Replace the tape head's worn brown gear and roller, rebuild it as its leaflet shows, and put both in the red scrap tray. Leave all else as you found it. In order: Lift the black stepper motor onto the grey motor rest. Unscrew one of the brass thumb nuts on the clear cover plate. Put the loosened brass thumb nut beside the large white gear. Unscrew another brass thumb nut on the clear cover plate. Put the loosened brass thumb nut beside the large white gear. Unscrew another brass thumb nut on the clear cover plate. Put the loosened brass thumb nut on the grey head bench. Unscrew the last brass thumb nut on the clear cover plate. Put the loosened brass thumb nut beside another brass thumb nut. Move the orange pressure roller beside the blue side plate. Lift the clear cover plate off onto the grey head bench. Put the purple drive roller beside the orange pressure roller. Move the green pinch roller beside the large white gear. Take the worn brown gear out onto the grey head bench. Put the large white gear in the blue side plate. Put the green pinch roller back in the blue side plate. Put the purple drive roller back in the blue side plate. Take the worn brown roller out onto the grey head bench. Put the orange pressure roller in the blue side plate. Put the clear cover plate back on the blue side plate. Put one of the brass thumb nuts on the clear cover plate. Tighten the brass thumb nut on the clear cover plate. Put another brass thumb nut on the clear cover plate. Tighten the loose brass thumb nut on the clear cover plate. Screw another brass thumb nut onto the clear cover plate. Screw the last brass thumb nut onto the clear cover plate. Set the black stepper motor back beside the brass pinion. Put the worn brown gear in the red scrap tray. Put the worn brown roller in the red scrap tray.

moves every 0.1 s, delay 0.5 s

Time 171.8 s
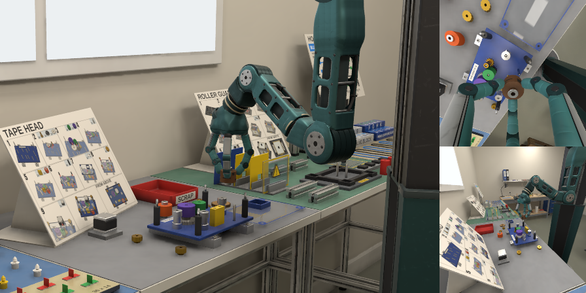C511 R501596694500600501582501442035t500475652i523513652m478513652e556567637

R452519516500491501500m512492495
R454519516500491501500
R457519515501492501500
R465519512501493501500
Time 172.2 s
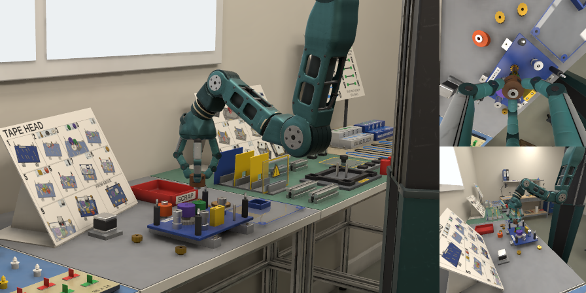C511 R481602699501600500589499454035t500474652i523513652m478513652e544565647

R474520508500494501500
R483520506500496501500
R489520504
R494520503
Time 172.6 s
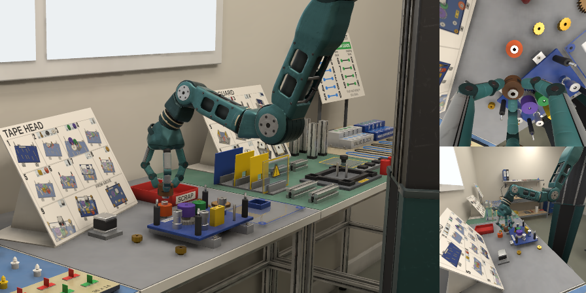C511 R462610705501600500594499465035t500475652i523513652m478513652e531561657

R496520501
R498517501
R499512500
Rt500507497i491494496m510493495
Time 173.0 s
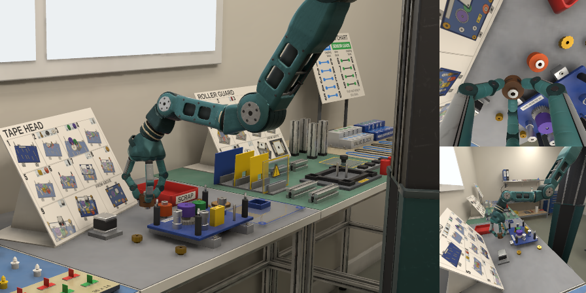C511 R451618708501600499596499472035t500475652i523513652m478513652e521555663

Rt500505498i493496497m508494496
R501500500m508494497
Rm508494497
Rt500504499i494496498m506495498
